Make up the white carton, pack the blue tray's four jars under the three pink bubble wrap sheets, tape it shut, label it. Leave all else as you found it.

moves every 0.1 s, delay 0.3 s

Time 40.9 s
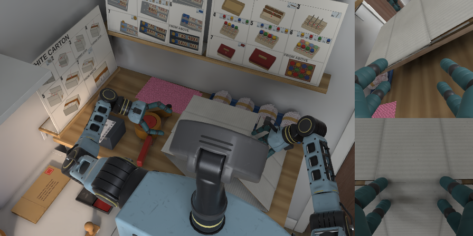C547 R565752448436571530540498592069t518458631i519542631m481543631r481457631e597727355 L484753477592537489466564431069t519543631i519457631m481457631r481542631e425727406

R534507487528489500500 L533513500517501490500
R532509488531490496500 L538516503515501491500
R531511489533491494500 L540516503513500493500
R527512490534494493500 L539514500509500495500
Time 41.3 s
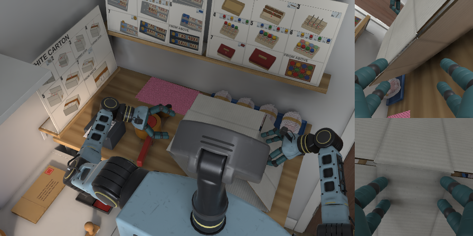C547 R573753445428558537532482593069t519458631i519543631m481543631r481457631e599730350 L490754475596528493473579445069t519543631i519457631m481457631r481542631e428732402

R523512490535496492500 L535512497
R520512491535499491500 L532509494502500499500e514506501
R517512492535500491500 L528508493e511505500
R515512493535502491500 L526507492e509505499
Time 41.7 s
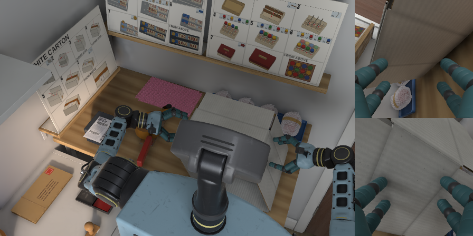C547 R584756442426546549520446582070t518457631i519543631m481543631r481457631e601734342 L503760476598519496481589459069t519543631i519457631m481457631r481542631e437737403

R513512493535504491500 L523506492
R511511494533505492500 L520505491
R507510495529505494500 L518504491
R503507497522504496500t501500500 L515503492
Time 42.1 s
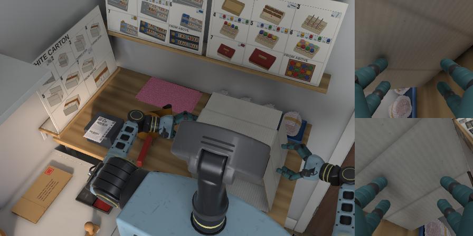C547 R591761439430527566512413548070t518457631i519543631m481543631r481457631e597742333 L515763474598518496482590460069t519543631i519457631m481457631r481542631e442739403

R500505499514502497500 L512502493
R499502500507501498500 L509501495
R497500500i500499500 L506500495
Rt500499500
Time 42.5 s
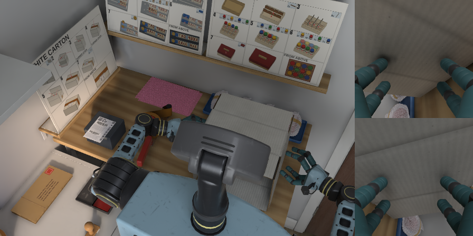C547 R594763438434510575507402519070t518457631i519543631m481543631r481457631e592744332 L520765472598519496481590460070t519543631i519457631m481457631r481542631e444741402

Lt500501500i500500501
L505500497
Rt499499501i500498501
Lt500501500i500501501
